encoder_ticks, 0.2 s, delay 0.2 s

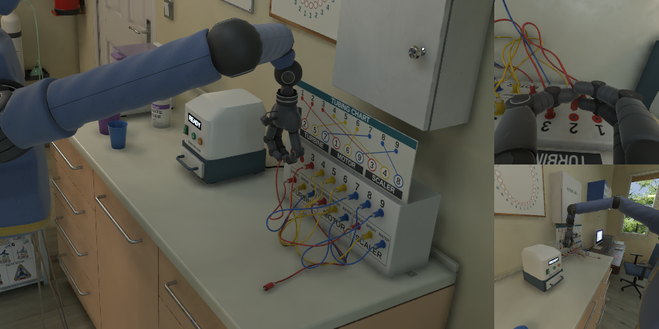R joints 118 27 -117 96 -72 21 53, 824 -137 1075, 4 1 -100, -23 97 0, 0, tips 0 -13 159, 15 5 158, -15 12 159. Torso joints 686. Base. Camera 79 -1747 1909, 33 84 -44, 94 -34 5
3396,2360,714,3140,1223,2292,2653,0,0,-13,159,15,5,158,-15,12,159,686,0,0,2048

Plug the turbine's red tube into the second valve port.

3388,2356,711,3131,1232,2281,2651,0,0,0,149,15,-1,154,-15,0,154,686,0,0,2048
